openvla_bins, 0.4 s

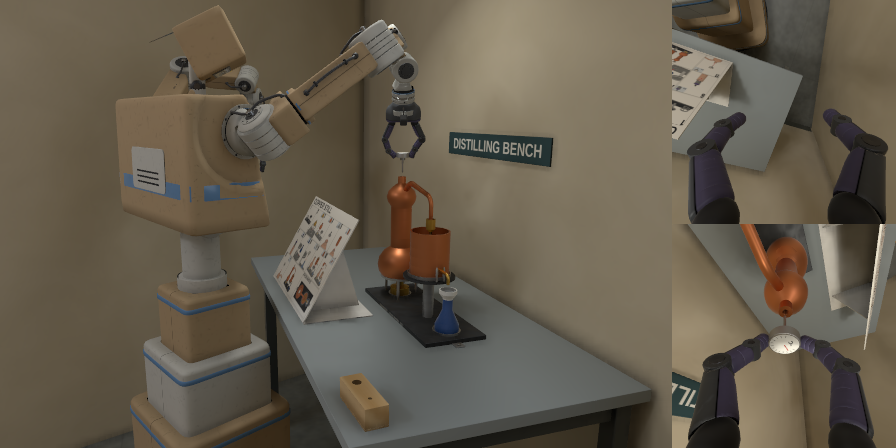R 185 -196 1433, 6 85 52, -99 -2 15, 32, tips 0 -24 146, 0 25 146. L -288 -202 1824, 1 98 21, -61 -16 78, 92, tips 0 55 146, 0 -54 146. Base. Camera 525, -1 -98 -21

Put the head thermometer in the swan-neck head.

128 130 129 128 128 128 36 128 128 128 128 128 128 128 128 128 128 128 128 187 128 128 128 128 128 128 128 128 128
